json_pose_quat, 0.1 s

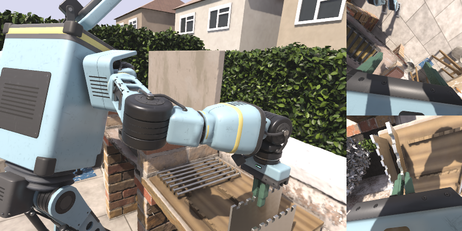R 13 -732 146, 0 -1 -100, 57 82 -1, 6. L 342 307 400, 0 0 -100, 0 100 0, 110. Base. Camera -538 -707 506, 89 39 -26, 41 -91 5
{"right": {"position": [0.013, -0.732, 0.146], "rotation": [0.001, -0.298, -0.954, 0.004], "gripper": 0.006}, "left": {"position": [0.342, 0.307, 0.400], "rotation": [0.001, 0.001, -1.000, 0.000], "gripper": 0.110}, "base": [0.000, 0.000, 0.000]}

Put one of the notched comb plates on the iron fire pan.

{"right": {"position": [0.037, -0.708, 0.198], "rotation": [0.000, -0.298, -0.955, 0.004], "gripper": 0.000}, "left": {"position": [0.342, 0.308, 0.400]}}
